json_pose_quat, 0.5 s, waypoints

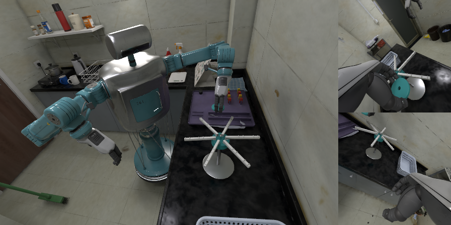R 489 -309 313, -24 -9 -97, 84 47 -26, 52, tips 15 14 124, 21 80 125, 4 80 125. L 548 200 302, 1 -2 -100, -66 75 -2, 52, tips 15 -9 124, 24 -77 126, 7 -76 125. Base. Camera 939 -264 766, -69 36 -62, 55 82 -14
{"right": {"position": [0.489, -0.309, 0.313], "rotation": [0.082, -0.503, -0.854, 0.103], "gripper": 0.052, "thumb": [0.015, 0.014, 0.124], "index": [0.021, 0.080, 0.125], "middle": [0.004, 0.080, 0.125]}, "left": {"position": [0.548, 0.200, 0.302], "rotation": [0.001, 0.355, -0.935, 0.011], "gripper": 0.052, "thumb": [0.015, -0.009, 0.124], "index": [0.024, -0.077, 0.126], "middle": [0.007, -0.076, 0.125]}, "base": [0.000, 0.000, 0.000]}

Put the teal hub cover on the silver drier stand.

{"right": {"position": [0.489, -0.309, 0.312], "rotation": [0.083, -0.503, -0.854, 0.103]}, "left": {"position": [0.630, 0.127, 0.288], "rotation": [-0.006, 0.378, -0.926, 0.013], "gripper": 0.038, "thumb": [0.015, -0.014, 0.124], "index": [0.024, -0.075, 0.125], "middle": [0.007, -0.073, 0.125]}}
